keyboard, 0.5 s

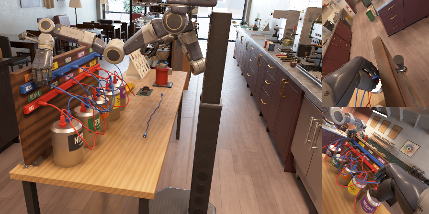R -73 335 1691, -41 88 -25, -83 -47 -29, 26, tips 15 26 124, 21 67 125, 4 67 125, -13 68 121, -27 70 109. L -502 366 1132, -6 99 14, -5 -14 99, 10, tips 11 -38 123, 20 -62 126, 3 -63 127, -13 -60 122, -28 -55 109. Base. Camera 734, 2 37 93, 100 -4 0

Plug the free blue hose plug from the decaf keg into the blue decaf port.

L> x10
